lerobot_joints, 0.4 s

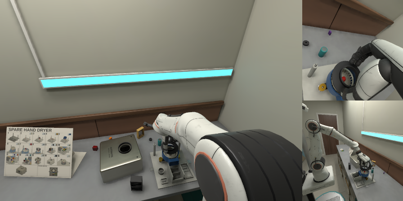R joints 4 -1 126 -57 41 65, 556 -117 159, -2 -2 -100, 68 -73 0, 82, tips 22 18 177, 34 118 178, 9 123 178, -14 61 80, -31 59 72. Torso joints 541. Base. Camera 30 134 776, 86 -21 -47, -24 -97 0
{"j1.pos": 4.4, "j2.pos": -0.5, "j3.pos": 125.7, "j4.pos": -56.9, "j5.pos": 41.3, "j6.pos": 65.2, "grip.pos": 60, "thumb_x.pos": 21.8, "thumb_y.pos": 17.9, "thumb_z.pos": 176.9, "index_x.pos": 33.7, "index_y.pos": 118.5, "index_z.pos": 178.2, "middle_x.pos": 9.1, "middle_y.pos": 123.4, "middle_z.pos": 177.9, "ring_x.pos": -14.1, "ring_y.pos": 60.5, "ring_z.pos": 79.7, "little_x.pos": -31.2, "little_y.pos": 59.2, "little_z.pos": 72.4, "t1.pos": 540.9, "forward.pos": 0.0, "left.pos": 0.0, "turn_left.pos": 0.0}

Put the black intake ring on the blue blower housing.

{"j1.pos": 5.4, "j2.pos": 1.6, "j3.pos": 126.8, "j4.pos": -60.9, "j5.pos": 38.3, "j6.pos": 70.7, "grip.pos": 49, "thumb_x.pos": 22.1, "thumb_y.pos": 22.5, "thumb_z.pos": 176.6, "index_x.pos": 33.1, "index_y.pos": 115.9, "index_z.pos": 178.1, "middle_x.pos": 9.0, "middle_y.pos": 120.9, "middle_z.pos": 177.7, "ring_x.pos": -14.2, "ring_y.pos": 60.0, "ring_z.pos": 79.9, "little_x.pos": -30.2, "little_y.pos": 58.6, "little_z.pos": 72.8, "t1.pos": 540.9, "forward.pos": 0.1, "left.pos": -0.2, "turn_left.pos": 0.0}
